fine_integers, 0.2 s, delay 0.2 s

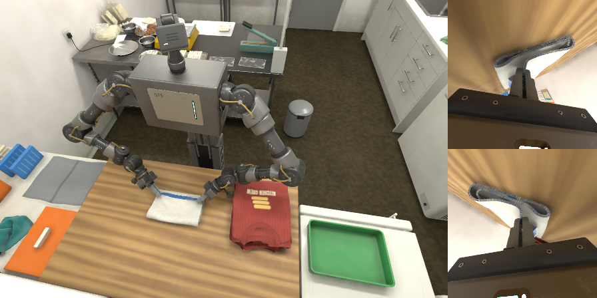R 322 -127 39, 39 69 -61, -82 -4 -57, 4. L 310 94 39, 45 -65 -61, 82 4 57, 3. Base. Camera 771 368 1143, -58 -16 -79, -23 97 -3
32209,-12680,3898,-17895,13327,1325,371,31005,9434,3897,17181,14199,-863,344,0,0,0

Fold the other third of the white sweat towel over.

32504,-12703,3970,-17913,13317,1277,319,31361,9402,3985,17155,14148,-809,275,7,0,0
